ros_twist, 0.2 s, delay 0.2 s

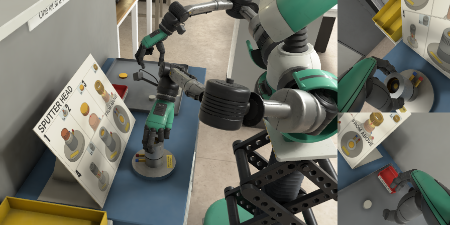R 495 -249 1011, 0 0 -100, 96 26 0, 50, tips 15 14 124, 23 79 125, 6 79 125, -10 40 66, -22 39 60. L 461 142 947, 0 -1 -100, -29 -96 0, 52, tips 14 -13 124, 24 -79 125, 6 -80 125, -10 -43 56, -22 -42 51. Base. Camera 417 956 1643, 0 -81 -58, -100 -3 3

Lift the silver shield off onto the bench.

right_twist: {linear: {x: 0.000, y: 0.000, z: 0.000}, angular: {x: 0.00, y: 0.00, z: 0.00}}
right_gripper: {position: 0.050}
right_thumb: {thumb_x: 0.000, thumb_y: 0.000, thumb_z: 0.000}
right_index: {index_x: 0.000, index_y: 0.000, index_z: 0.000}
right_middle: {middle_x: 0.000, middle_y: 0.000, middle_z: 0.000}
right_ring: {ring_x: 0.000, ring_y: 0.000, ring_z: 0.000}
right_little: {little_x: 0.000, little_y: 0.000, little_z: 0.000}
left_twist: {linear: {x: 0.000, y: 0.000, z: 0.000}, angular: {x: 0.00, y: 0.00, z: 0.09}}
left_gripper: {position: 0.037}
left_thumb: {thumb_x: 0.000, thumb_y: 0.000, thumb_z: 0.000}
left_index: {index_x: 0.000, index_y: 0.000, index_z: 0.000}
left_middle: {middle_x: 0.000, middle_y: 0.000, middle_z: 0.000}
left_ring: {ring_x: 0.000, ring_y: 0.000, ring_z: 0.000}
left_little: {little_x: 0.000, little_y: 0.000, little_z: 0.000}
cmd_vel: {linear: {x: 0.000, y: 0.000}, angular: {z: 0.00}}
